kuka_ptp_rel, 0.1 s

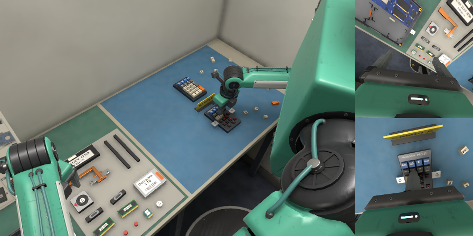R joints -25 33 -7 117 23 -82 44, 312 -356 44, 8 -4 -100, -41 -91 0, 0. L joints 46 49 -52 102 64 -97 42, 559 311 256, 0 0 -100, 0 -100 0, 110. Torso joints 871. Base. Camera 214 487 943, 21 -62 -76, -92 -39 6

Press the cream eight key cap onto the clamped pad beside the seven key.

R: PTP_REL {A1 -0.39, A2 0.13, A3 0.64, A4 1.11, A5 0.34, A6 -0.74, A7 0.45}
R: GRIP(0.5)
L: PTP_REL {A1 -0.12, A2 0.19, A3 0.06, A4 0.27, A5 0.04, A6 0.07, A7 0.08}
